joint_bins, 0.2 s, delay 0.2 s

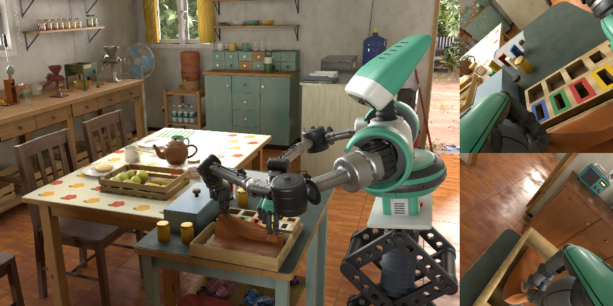R joints 81 9 -89 95 79 -53 -9, 364 190 871, 1 -1 -100, -5 100 -1, 0, tips 14 44 124, 25 52 126, 5 57 124, -10 43 56, -22 42 51. L joints 80 51 -73 82 110 -70 -57, 549 190 917, -1 -1 -100, -16 99 -1, 0, tips 14 -40 122, 24 -44 123, 5 -52 124, -10 -43 56, -22 -42 51. Torso joints 241. Base. Camera -79 1595 1594, 38 -88 -29, -92 -39 -2

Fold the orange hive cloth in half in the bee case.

127 128 127 128 127 129 128 0 128 128 128 128 128 128 128 128 128 128 128 128 128 128 128 126 127 128 127 127 130 128 0 128 128 128 128 128 128 128 128 128 128 128 128 128 128 128 128 128 128 128
